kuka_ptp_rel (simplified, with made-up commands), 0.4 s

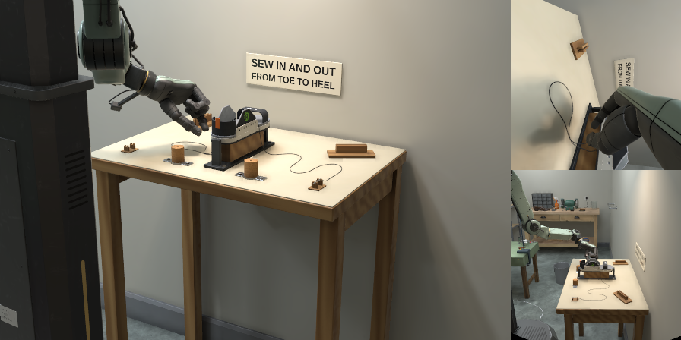R joints -41 11 67 -63 -76 44, 556 143 869, 10 -70 -71, 99 0 13, 2, tips 20 41 149, 21 71 150, 8 53 90, -14 49 79. Torso joints 817. Base. Camera -889 -977 1380, 79 52 -33, 55 -83 1

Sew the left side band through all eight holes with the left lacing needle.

PTP_REL {A1 1.36, A2 -3.28, A3 10.10, A4 4.74, A5 0.54, A6 -4.18}
GRIP(2.3)
